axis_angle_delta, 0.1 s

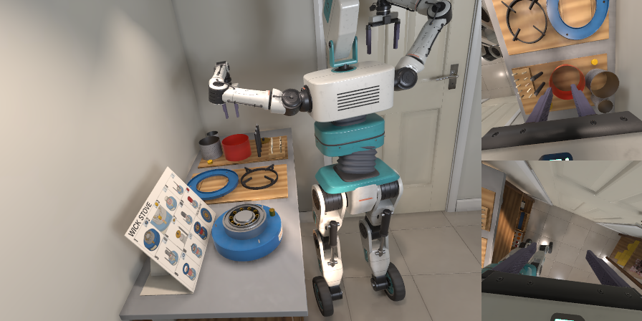R 405 -339 462, 0 0 -100, 0 -100 0, 128. L 433 483 268, 0 -1 -100, 22 98 -1, 48. Base. Camera -1219 514 829, 89 -1 -45, -11 -98 -18

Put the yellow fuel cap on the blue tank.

right position: 0.0 0.0 0.0
left position: 0.0 5.4 -3.5; rotation: 0.28 -0.14 -0.95 1.6
base: 0.0 0.0 0.0
